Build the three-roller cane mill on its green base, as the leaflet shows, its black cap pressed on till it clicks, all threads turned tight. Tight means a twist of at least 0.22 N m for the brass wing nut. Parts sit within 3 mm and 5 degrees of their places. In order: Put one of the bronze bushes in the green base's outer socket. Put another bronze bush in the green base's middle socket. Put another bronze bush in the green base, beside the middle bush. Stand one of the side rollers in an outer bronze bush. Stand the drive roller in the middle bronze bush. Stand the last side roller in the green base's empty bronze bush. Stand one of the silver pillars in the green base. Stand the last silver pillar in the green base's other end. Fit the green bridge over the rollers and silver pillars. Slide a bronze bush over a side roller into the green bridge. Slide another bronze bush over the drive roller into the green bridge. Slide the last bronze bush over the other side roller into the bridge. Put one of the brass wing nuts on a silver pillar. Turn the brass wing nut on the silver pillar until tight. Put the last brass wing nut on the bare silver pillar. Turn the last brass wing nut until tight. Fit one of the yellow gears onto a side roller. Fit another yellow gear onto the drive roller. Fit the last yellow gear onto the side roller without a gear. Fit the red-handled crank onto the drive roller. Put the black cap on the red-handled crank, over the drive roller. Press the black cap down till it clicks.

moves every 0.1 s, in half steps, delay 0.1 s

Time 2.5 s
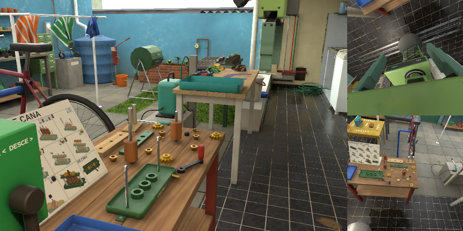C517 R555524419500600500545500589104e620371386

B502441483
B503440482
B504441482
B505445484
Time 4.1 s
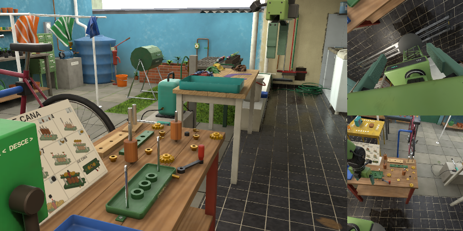C517 R575524470500600500553500585104e637371431

hold
R494510509500500500460
R487524520500502500460
R476546540500502500460
R468562553500502500460
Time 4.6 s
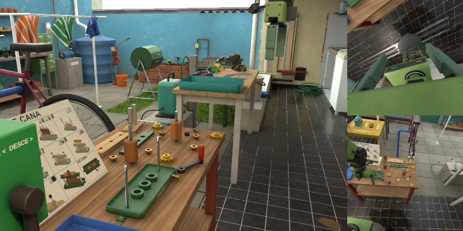C517 R573527473500600500554500584089e628372437

R461570561500502500465
R460572563500504500500
R461574564
R461574564501502502500
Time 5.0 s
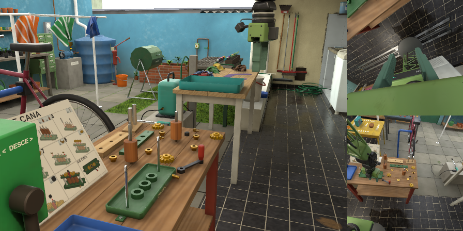C517 R565542486500600499556500583047e605378456

R461574564503504501500
R461572564
R458574564500502500500
R461572564500504500500
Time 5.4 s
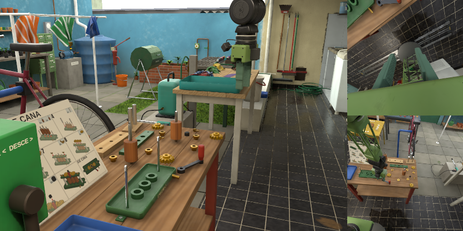C517 R556559500501600500557500582047e586389476

R463572563
R460572563501502502500
R459574565501504502500
R461574564
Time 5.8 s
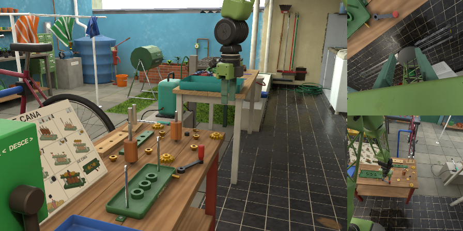C517 R547575514500600499559500581047e571403493

R461574561501502502500
R461572564501504502500
R461572564
R460574563502502499500
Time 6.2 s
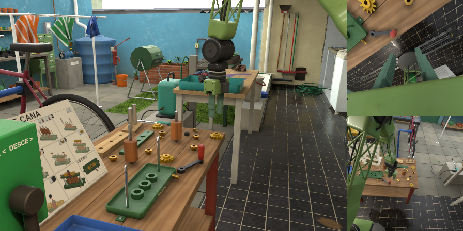C517 R539591528500600499561500579047e560418508

R460574563502502499500
R461572564501504502500
R461572564501504502500
R461572561
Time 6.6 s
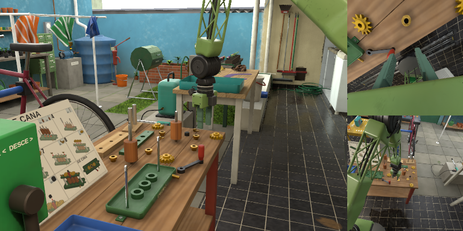C517 R530607542500600500563500578047e551434521

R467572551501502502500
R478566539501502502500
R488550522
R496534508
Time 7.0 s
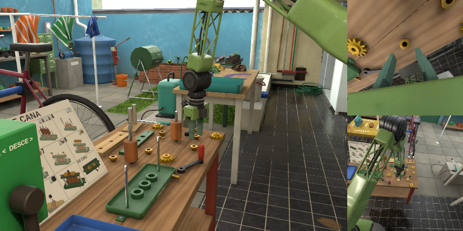C517 R524622552500600500564500577047e546448529

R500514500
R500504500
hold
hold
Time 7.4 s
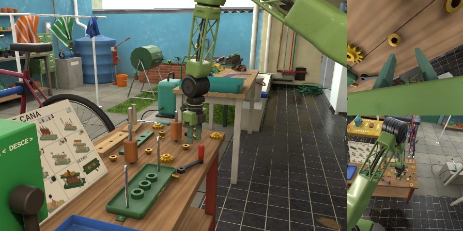C517 R523625552500600500564500577047e545450530

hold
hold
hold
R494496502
